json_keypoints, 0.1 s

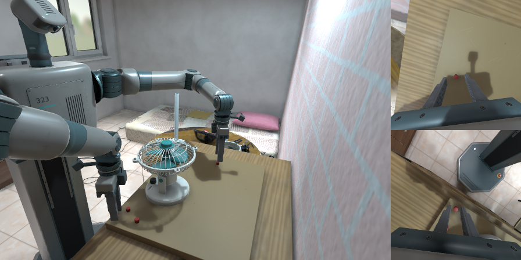R 389 -36 50, 0 0 -100, -57 82 0, 30. L 530 448 77, 0 0 -100, 56 -83 0, 56. Base. Camera 889 -386 611, -46 78 -41, 85 52 3
{"right": {"points": [388.7, -36.7, 170.0, 402.8, -56.8, 49.9, 374.3, -16.1, 50.0]}, "left": {"points": [530.1, 447.9, 197.0, 551.4, 416.8, 76.9, 509.1, 479.6, 77.0]}, "base": [0.0, 0.0, 0.000]}

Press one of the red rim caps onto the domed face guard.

{"right": {"points": [388.1, -36.9, 164.9, 402.4, -56.9, 44.8, 373.8, -16.2, 45.0]}, "left": {"points": [529.9, 447.8, 197.2, 551.3, 416.7, 77.1, 508.9, 479.5, 77.2]}, "base": [-0.2, -0.1, 0.000]}
